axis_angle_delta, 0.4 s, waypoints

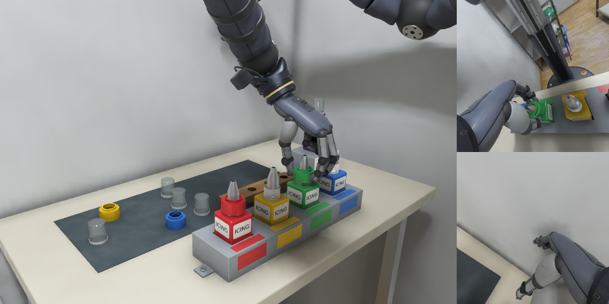R 681 -190 314, 0 0 -100, 100 0 0, 96, tips 15 -12 123, 21 106 124, 4 106 125, -13 107 122, -28 104 102. L 389 -47 103, 0 0 -100, 96 29 0, 31, tips 15 -24 124, 24 -69 125, 6 -70 126, -10 -43 56, -22 -42 51. Camera 21 504 374, 67 -66 -34, -70 -72 0

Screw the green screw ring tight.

right position: 0.0 0.0 0.1
left position: 0.1 0.0 0.0; rotation: 0.00 0.00 1.00 11.1; gripper: 3.9; thumb: 0.0 0.5 0.0; index: 0.0 -0.6 0.0; middle: 0.0 -0.5 0.0; ring: 0.0 0.0 0.0; little: 0.1 0.1 0.1
